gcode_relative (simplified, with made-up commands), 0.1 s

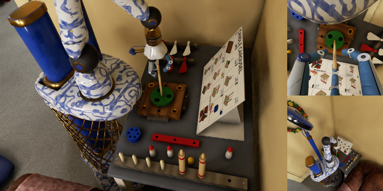R 266 178 995, 0 1 -100, -5 100 1, 41, tips 0 -29 147, 25 14 147, -24 14 147. Base. Camera 685 -429 1694, -43 49 -75, 84 52 -14

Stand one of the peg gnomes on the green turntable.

G91 G1 X0.6 Y-0.9 Z12.5 A0.0 B0.0 C0.0 S46.0
